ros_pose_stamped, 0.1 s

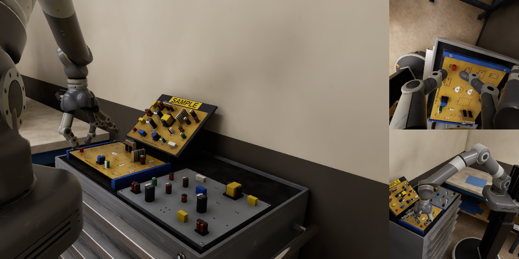R 659 276 61, 3 -1 -100, 96 -28 3, 27, tips 0 -28 176, 30 125 157, 0 22 178, -30 123 158. Base. Camera -177 -329 378, 93 25 -26, 27 -96 5
pose: {position: {x: 0.6592, y: 0.2755, z: 0.0612}, orientation: {x: 0.799, y: 0.601, z: 0.009, w: 0.015}}
gripper: {position: 0.0265}
thumb: {thumb_x: 0.0000, thumb_y: -0.0278, thumb_z: 0.1761}
index: {index_x: 0.0303, index_y: 0.1247, index_z: 0.1571}
middle: {middle_x: 0.0000, middle_y: 0.0220, middle_z: 0.1781}
ring: {ring_x: -0.0303, ring_y: 0.1232, ring_z: 0.1581}
base: {forward: 0.0000, left: 0.0000, turn_left: 0.000}

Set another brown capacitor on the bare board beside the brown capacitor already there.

pose: {position: {x: 0.6513, y: 0.2532, z: 0.0790}, orientation: {x: 0.846, y: 0.533, z: 0.007, w: 0.015}}
gripper: {position: 0.0240}
thumb: {thumb_x: 0.0000, thumb_y: -0.0252, thumb_z: 0.1760}
index: {index_x: 0.0303, index_y: 0.1246, index_z: 0.1572}
middle: {middle_x: 0.0000, middle_y: 0.0222, middle_z: 0.1781}
ring: {ring_x: -0.0303, ring_y: 0.1242, ring_z: 0.1570}
base: {forward: 0.0001, left: 0.0000, turn_left: 0.001}
